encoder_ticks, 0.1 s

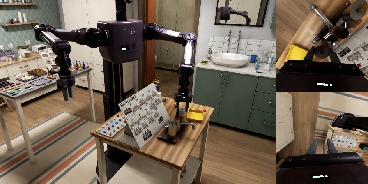R joints 77 125 -85 132 -81 1 58, 205 -470 310, 0 0 -100, -64 77 0, 36. L joints 82 34 -114 85 -61 -4 -68, 487 183 137, 0 0 -100, -49 -87 0, 49. Torso joints 924. Base. Camera 1337 -781 814, -75 53 -40, 58 81 -1
2930,3470,1075,3551,1129,2063,2708,36,2981,2436,752,3018,1355,1999,1275,49,924,0,0,2048

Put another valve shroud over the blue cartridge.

2930,3470,1075,3551,1129,2063,2708,36,2975,2432,750,3011,1361,1997,1272,44,924,0,0,2048
